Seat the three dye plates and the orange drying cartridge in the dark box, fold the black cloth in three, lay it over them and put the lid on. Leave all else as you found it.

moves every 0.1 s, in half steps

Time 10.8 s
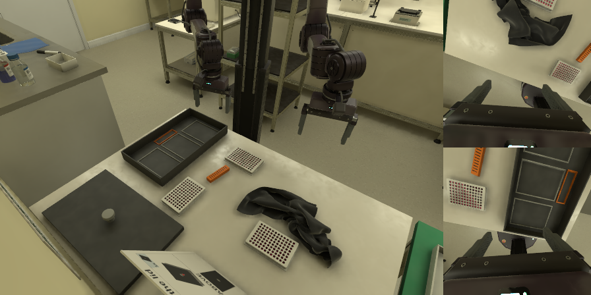C542 R489634450500600500407500536110e470581539 L570619391500600500407500537110e579578479

R498498502 L498498502
B500501497
B501504490
R500500502 B502509481
B503513471
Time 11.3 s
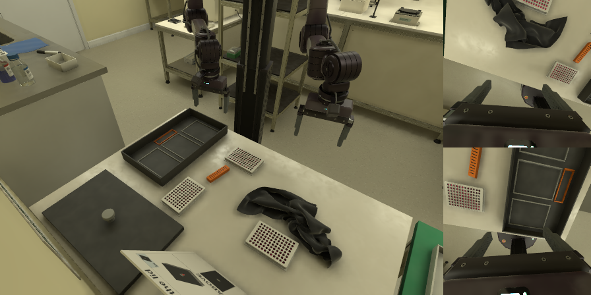C542 R488634451500600500408500540110e472581540 L566619388500600500409500540110e579578476

B504516462
B505520454
B505524446
B506526439
B508528433
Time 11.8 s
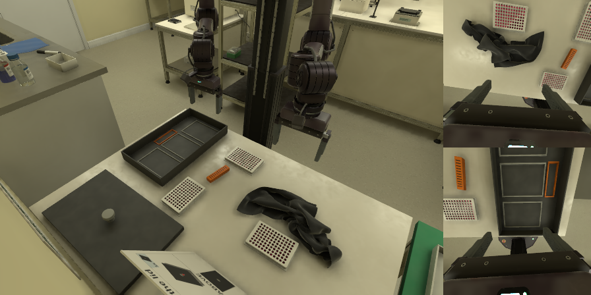C542 R482634453500600500418500558110e483581543 L546619375500600500419500558110e576578460

B509531429
B508532425
B509533422
B509534421
B509534421
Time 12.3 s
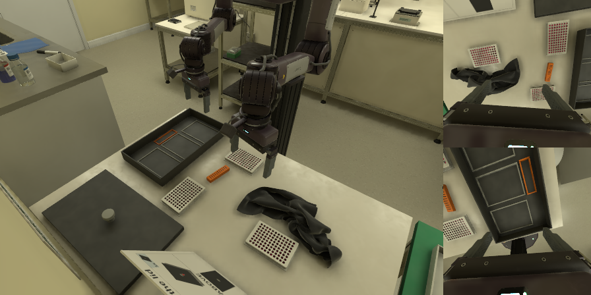C542 R474634458500600500439500579110e501581544 L512619365500600500439500579110e566578438

L502498503 B509533422
B509532424
B508531427
B508529432
B507527438
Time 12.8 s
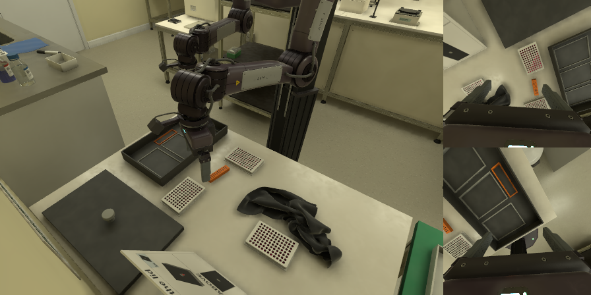C542 R468634464500600500463500593110e518581540 L479619364500600500463500593110e551578419

B506524445
B505521451
B504517460
B503513469
B502509478
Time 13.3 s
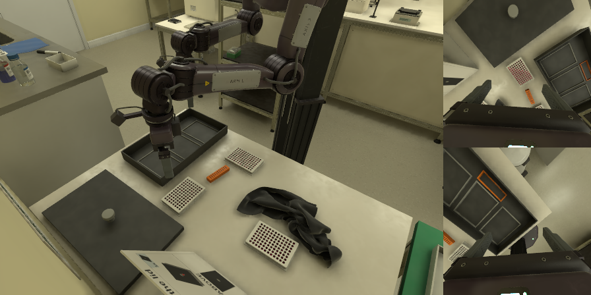C542 R465634469500600500478500598110e528581535 L461619368500600500479500598110e539578410

B501506487
hold
hold
hold
hold
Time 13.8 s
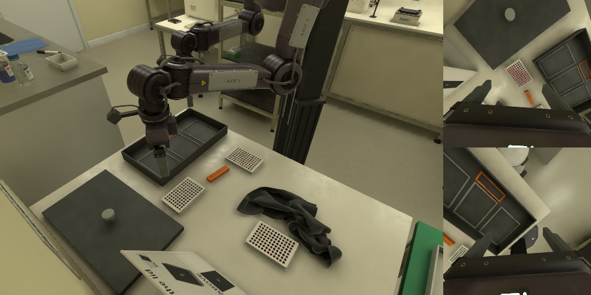C542 R465634469500600500480500598110e529581534 L459619369500600500480500598110e538578409

hold
R503500518 L511508497
R505500538499500502500 L523520493
R510500566 L540534487
R511498588500500504500 L553546480
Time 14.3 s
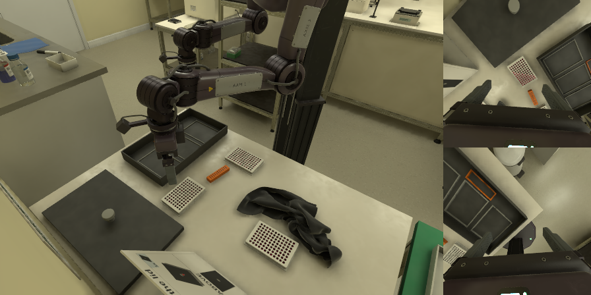C542 R466634480499600500480500598110e534581538 L465625366500600500480500598110e541579412

R513500600500500504500 L562558474
R511502607500500504500 L566562471
R510502608500500504500 L567562470500502500500
R511500607500500504500 L569558469500506500500
R513500600 L576544466498516499500
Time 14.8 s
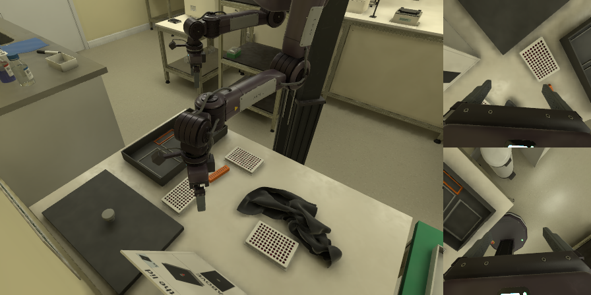C542 R469634509495600499480500598110e553576546 L484642357500600501484499599110e546581420

R511502592501500503500 L581530462497524501497
R509502571501500503500 L583518461499534502500
R505500547501500503500 L587508459500540500500
R503500523 L589506460500542500500
R500500507 L590506458500544500500
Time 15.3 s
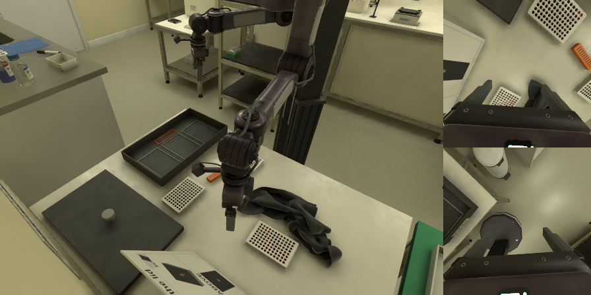C542 R471635522493600499479500598110e563573540 L507646346500600500520500598107e551581424

R501500503500500500500 L590504458498544499500
L589506460498542499500
L584510464500540500500
L573514467500536500500
L555522474500526500500
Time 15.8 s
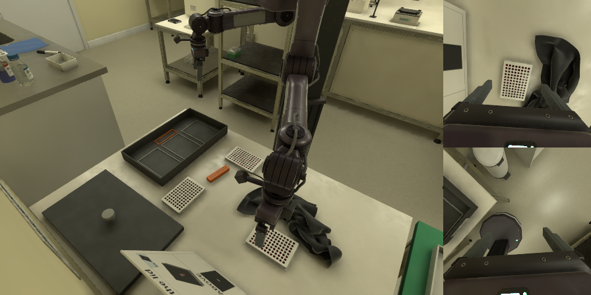C542 R471635522493600499479500598110e563573540 L529650335500600500555500584107e553581422

L536530486500516500500
L517528494
L507520500498502499500
L502510504
hold
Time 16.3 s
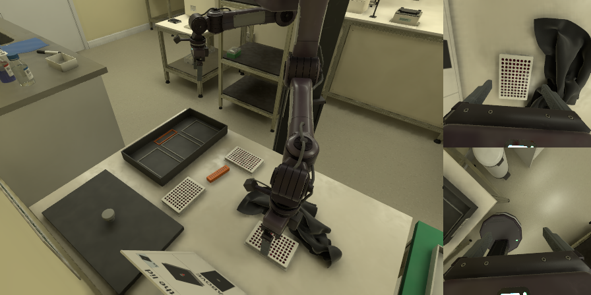C542 R470635522493600499479500598110e563573540 L533656334500600500559500581107e555581419

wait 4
R502498504 L501496503
hold
hold
hold
L500498500
L498498496
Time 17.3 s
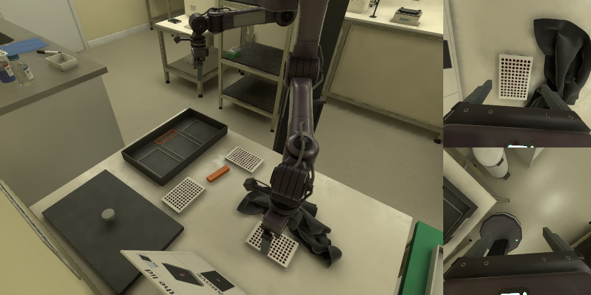C542 R471635523493600499479500598110e563573540 L533655334500600500559500581107e555581419

L496498495
L496500495
L499506497
L502512501
L501518503
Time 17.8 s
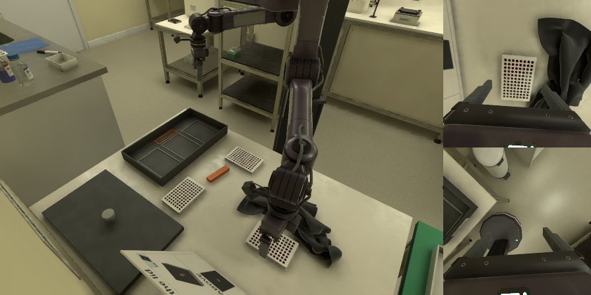C542 R471635523493600499479500598110e563573540 L532657332500600500559500581107e554581417

L501524503
L502526501
L502524501
L502520501
L501514503
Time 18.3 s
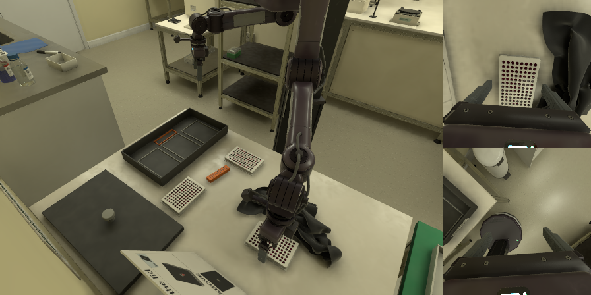C542 R471635523493600499479500598110e563573540 L532664332500600500559500581107e555580415

L501506503
hold
hold
L502498501500500500492
hold
L501498503
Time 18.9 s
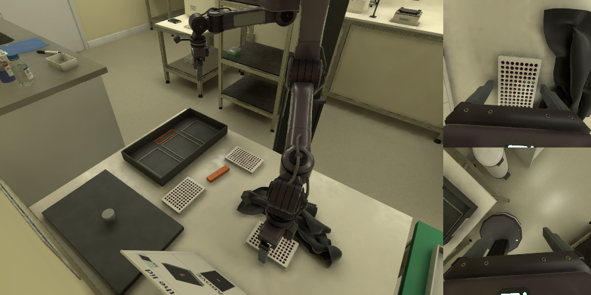C542 R471635523493600499479500598110e563573540 L532665332500600500559500581099e555580414

L501498503499500502492
hold
L501498503500500500492
hold
L502498501500500500492
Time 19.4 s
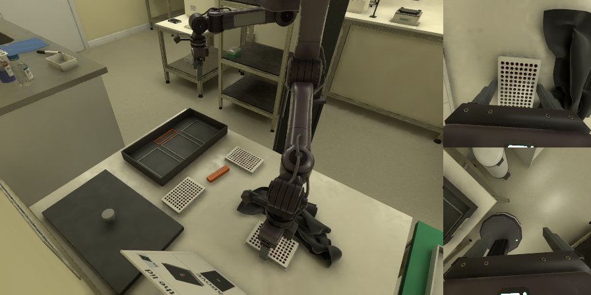C542 R471635523493600499479500598110e563573540 L532665333500600500559500581080e555580414

hold
L502498501500500500492
hold
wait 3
L501486503
L501470503
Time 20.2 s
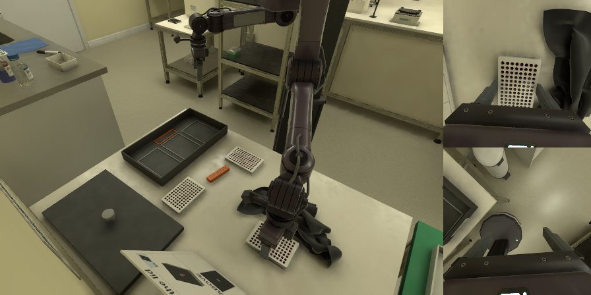C542 R471635523493600499479500598110e563573540 L532664332500600500559500581079e555580415

L500452504
L498438508
L487442522
L473456542
L457474565500502500500
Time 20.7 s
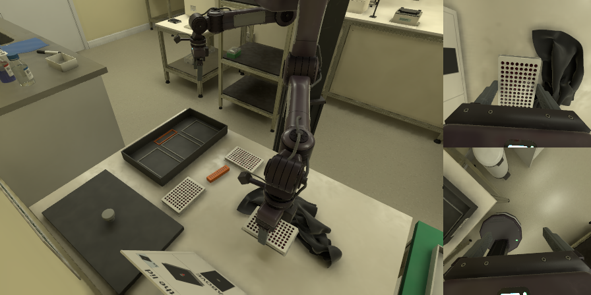C542 R471635523493600499479500598110e563573540 L528651337500600500559500581079e554581422

L444488579
L439496587
L439496587
L438496589
L438498589
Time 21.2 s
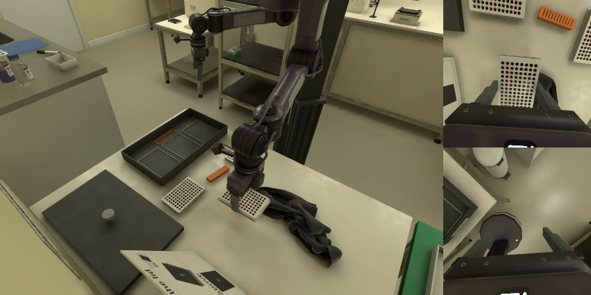C542 R471635523493600499479500598110e563573540 L511649360500600500560500580079e561580435

L437498586500502500500
L437496586
L439496587
L439496587
L437498586502502501500
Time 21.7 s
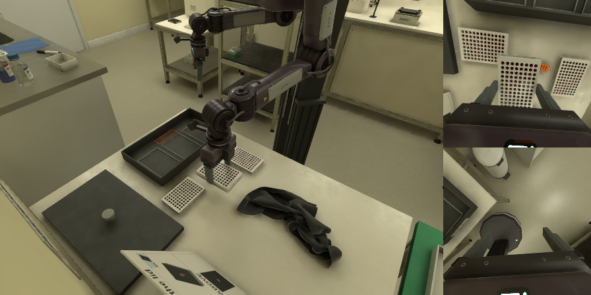C542 R471635523493600499479500598110e563573540 L494649385500600499560500580079e568579434

L436498588
L436496588
L437496586
L439496587
L437496586
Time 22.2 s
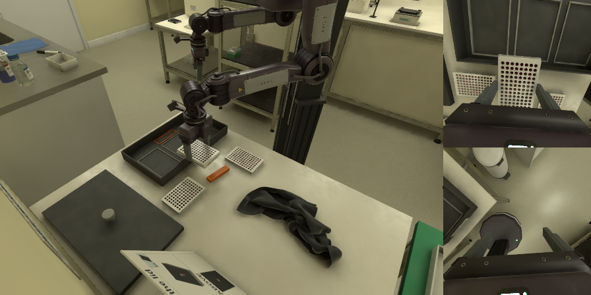C542 R471635523493600499479500598110e563573540 L476648409500600500561500579079e564580427

L437496586500502500500
L440496585
L450500573e446502510
L462506556
L477516535
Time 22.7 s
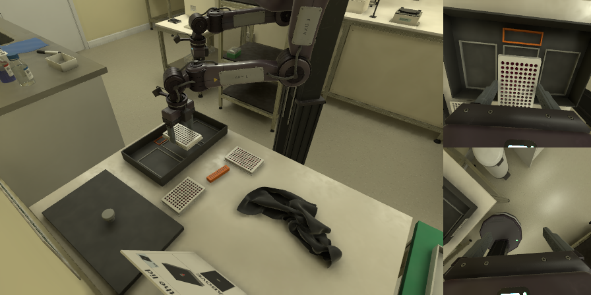C542 R470635523493600499479500598110e563573540 L461649430501600500562500579079e549581426

R503498499 L492528514
L500536504
L502540501
L501534498
L500522500
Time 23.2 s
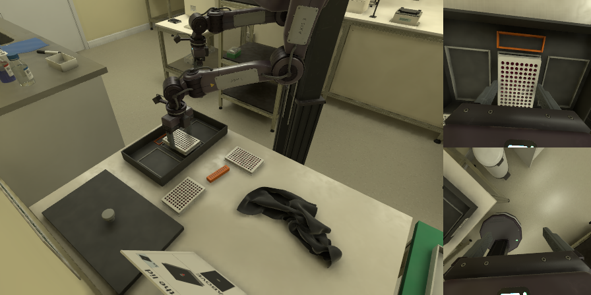C542 R471635523493600499479500598110e563573540 L459659431501600500562500579079e546581429

L502508501
hold
hold
hold
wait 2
L501500498
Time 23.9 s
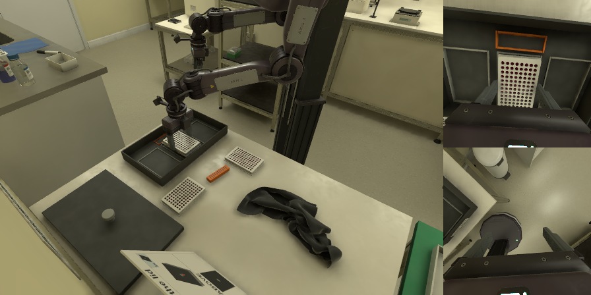C542 R470635523493600499479500598110e563573540 L459660432500600500562500579079e546581429

L502500497
hold
hold
hold
L505500499
L508500495
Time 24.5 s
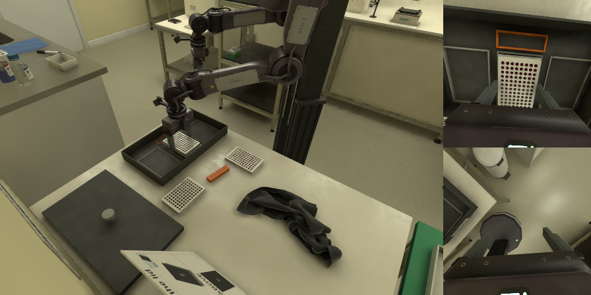C542 R470635523493600499479500598110e563573540 L460660431500600500562500579079e546581429

L511502493
L512502491500502500500
L512502491
L510500494
L506504497
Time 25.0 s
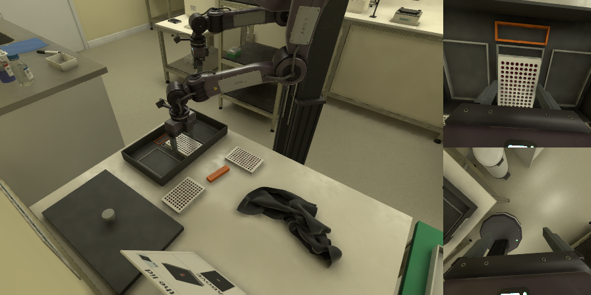C542 R471635523493600499479500598110e563573540 L462661429500600500562500578079e549581429

L503508499
L502508501
L502506501
L502506501
hold
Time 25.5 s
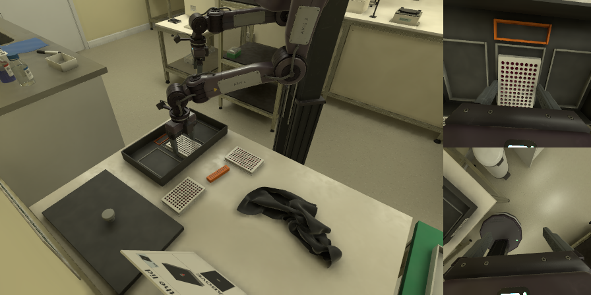C542 R471635523493600498479500598110e563573540 L462663429501600499562500578079e548581429

L503504499
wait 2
L503498499
L502492501
L495488504
L492488509
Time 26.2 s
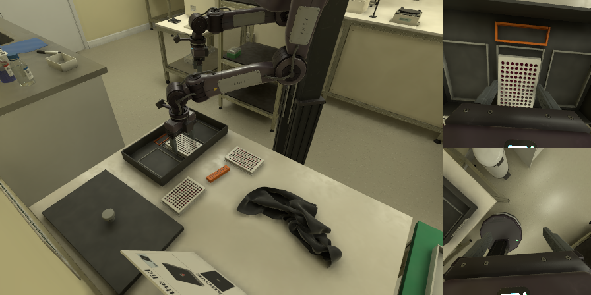C542 R470635523493600499479500598110e563573540 L461661429500600500562500578079e548581429

L488492512
L489496510
L494498506
hold
hold
hold
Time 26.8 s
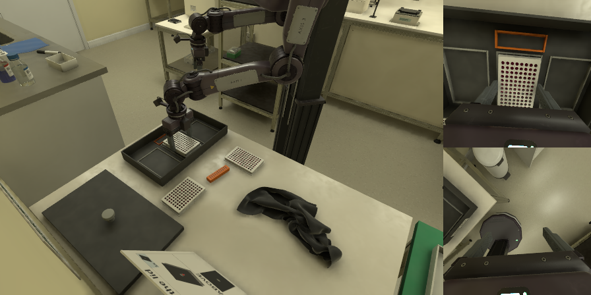C542 R470635523493600499479500598110e563573540 L460661431501600500562500578079e546581429

L501502498
L501508498
L503510499
L503510499
hold
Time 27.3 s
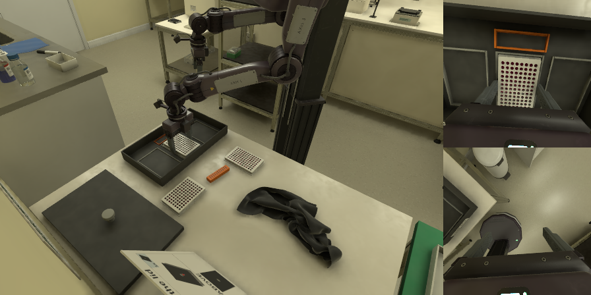C542 R470635523493600499479500598110e563573540 L459663431500600500562500578079e545581429

hold
L503502499500498500510
L503502499500498500508
hold
hold
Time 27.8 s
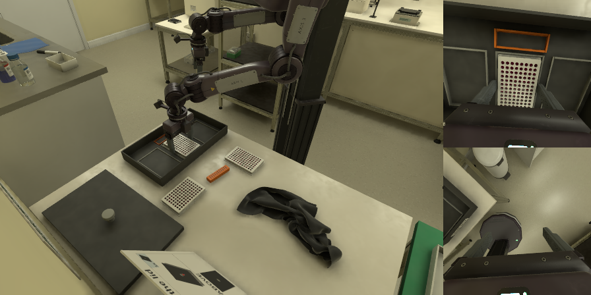C542 R470635523493600499479500598110e563573540 L460663431500600500562500579089e545581430

hold
hold
L503496499
L503486499
L504474500500500500503
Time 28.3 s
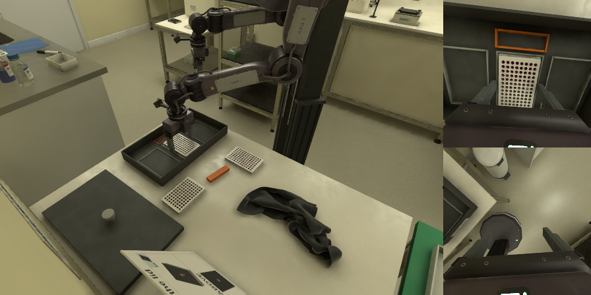C542 R470635523493600499479500598110e563573540 L460661431500600500562500579087e546581429

L508458498
L519448495500500500506
L542456488
L565470480500502500509
L583484474
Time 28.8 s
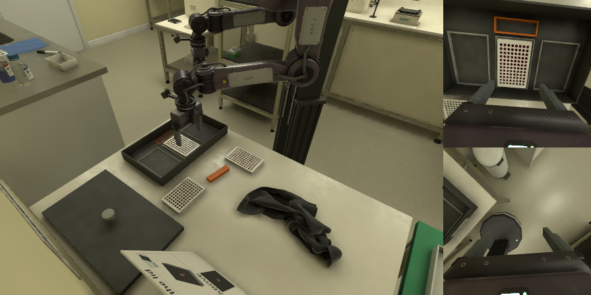C542 R470635523493600498479500598110e563573540 L470651428500600500562500578096e557581426

L595494473500500500503
L601498471
L598498472500500500503
L596496471
L598496472
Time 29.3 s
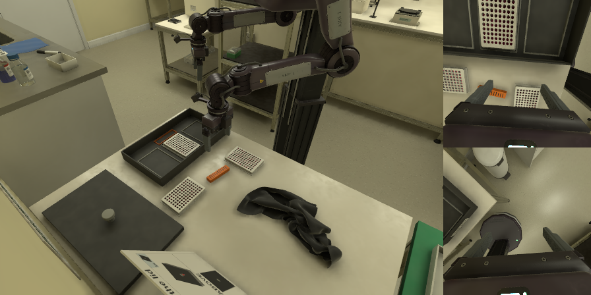C542 R471635523493600499479500598110e563573540 L497650420500600500562500578102e582575428

L598498472498502499500
L592502473e562454548
L578512479e541462557
L560524485500500500503e522474545
L536538491
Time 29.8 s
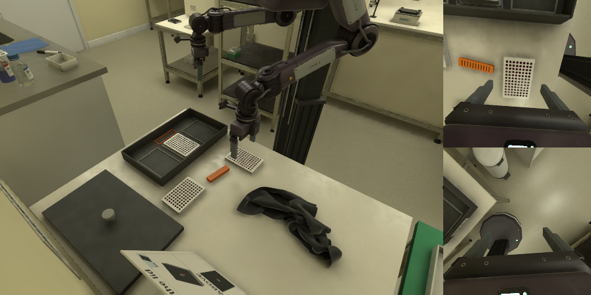C542 R471635523493600498479500598110e563573540 L518653414500600500563500578102e597564441

L515546495
L504540498
L501526498
L500512500
hold
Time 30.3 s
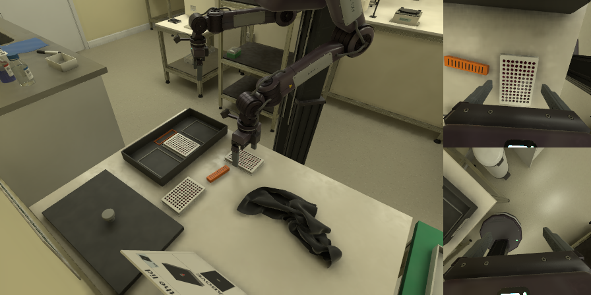C542 R470635523493600499479500598110e563573540 L519661414500600500563500578105e594566442

hold
hold
hold
L503502499
L503506499
L500512500
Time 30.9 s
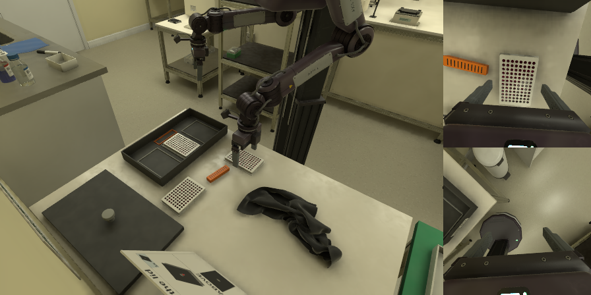C542 R471635523493600499479500598110e563573540 L519662414500600500563500578105e594566442

L500516500
L500516500
L500512500
hold
L503500499
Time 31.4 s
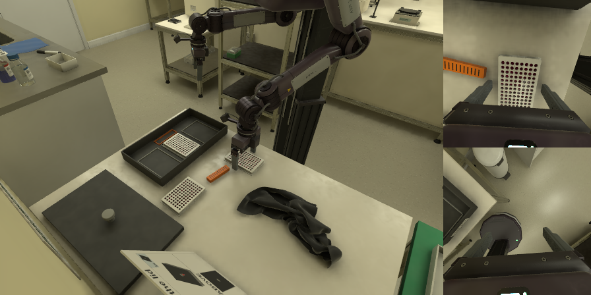C542 R471635523493600499479500598110e563573540 L518665414500600500563500578105e593567442

L503500499500500500492
hold
hold
L502500501500500500492
L502500501500500500492
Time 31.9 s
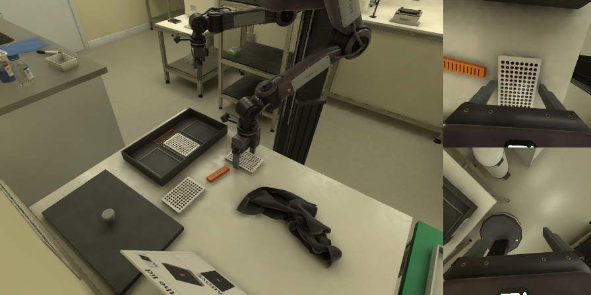C542 R471635523493600499479500598110e563573540 L519665414500600500563500578094e593567442

L502498501500500500492
L503498499500500500492
L503500499500500500492
L500500500500500500492
hold
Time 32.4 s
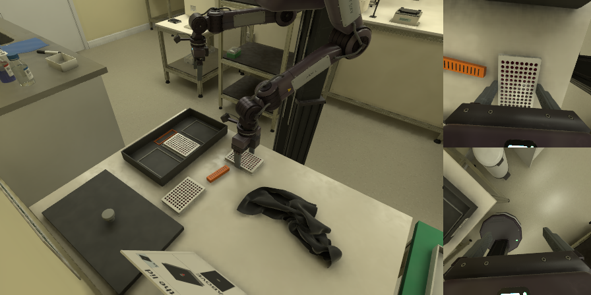C542 R471635523493600499479500598110e563573540 L519665414500600500563500578080e593567442

hold
L502500501500500500492
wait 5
L502502501
hold
hold
L502490501
L502476501
L500454500
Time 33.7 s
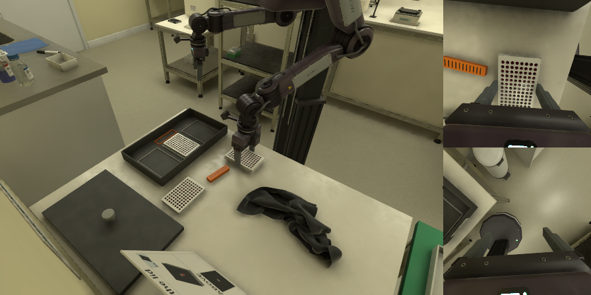C542 R470635523493600499479500598110e563573540 L519662414500600500563500578079e594566442

L498440503
L486444515
L468454530
L449470547
L434486561
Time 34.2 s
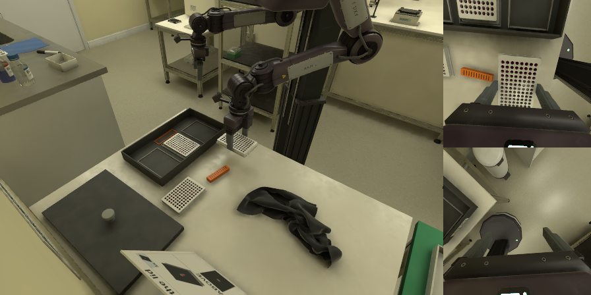C542 R471635523493600499479500598110e563573540 L510650422500600500563500578079e596566433

L427494568
L426496570
L426496570
L427494573
L427494573502498501500
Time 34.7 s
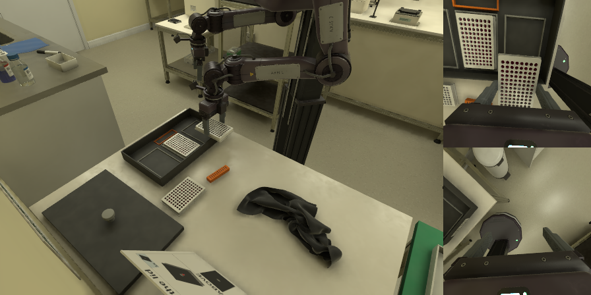C542 R470635523493600499479500598110e563573540 L489649442500600499563500578079e576577420

L431496569
L443500557
L459506541
L479516524
L492528509
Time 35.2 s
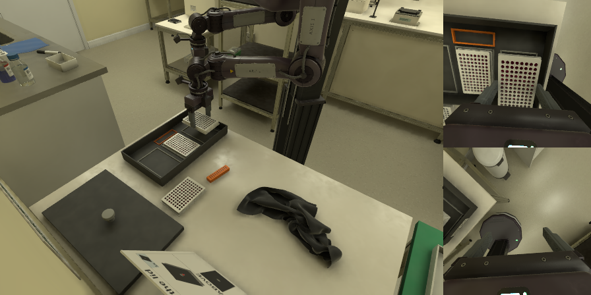C542 R470635523493600499479500598110e563573540 L477652453500600500562500578079e560581425

L500536500
L503538499
L503532499e495498520
L501520498e495500516
L502510501
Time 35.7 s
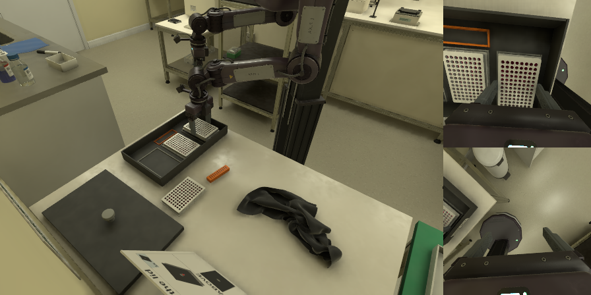C542 R470635523493600499479500598110e563573540 L477660453500600500562500578079e559581430

hold
hold
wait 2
L501498498
L501496498
hold
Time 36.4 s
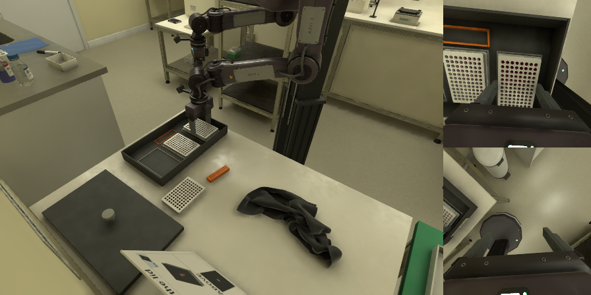C542 R470635523493600498479500598110e563573540 L477660453500600500562500578079e559581430

L501498498
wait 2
L502500501
L502502501
L502506501
L502508501500498500500
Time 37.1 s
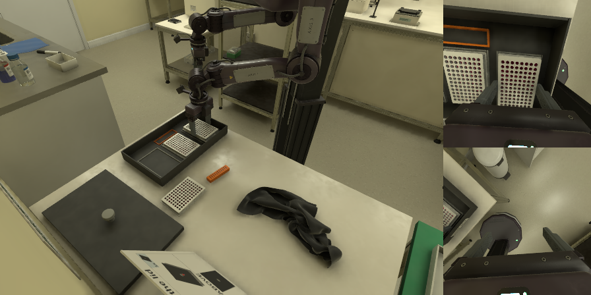C542 R470635523493600498479500598110e563573540 L477661453500600500562500578079e559581430

L503510499
L503508499
L502504501
hold
hold
L500500500500500500510
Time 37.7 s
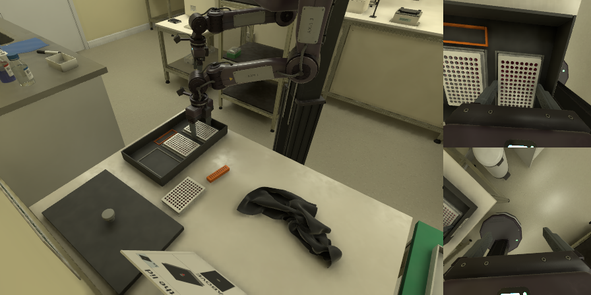C542 R471635523493600499479500598110e563573540 L477663453500600500562500579079e559581431

L500500500500500500508
hold
hold
L503500499
hold
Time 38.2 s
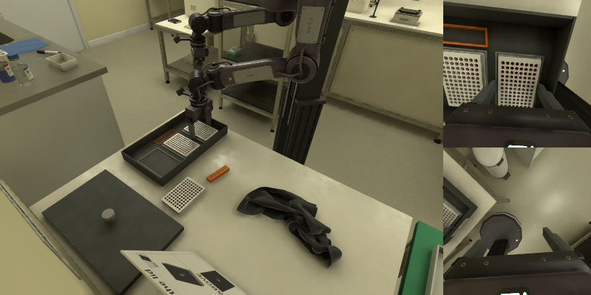C542 R470635523493600498479500598110e563573540 L477663453500600500562500579087e559581431

L503496499
L503486499
L502472497
L501456491499496502500
L500448481500488500504
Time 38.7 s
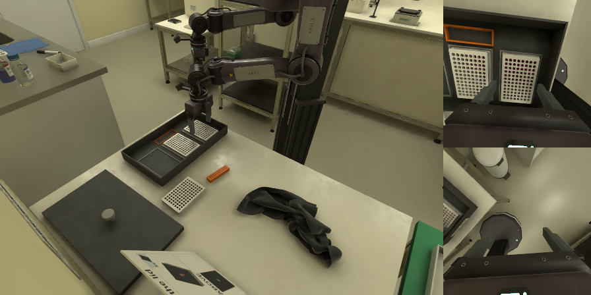C542 R470635523493600498479500598110e563573540 L477656452500600500560500580087e560581428

L497458459500476500500
L494472436500464500506
L494486420500456500500
L492494412500450500500
L490496406500448500503
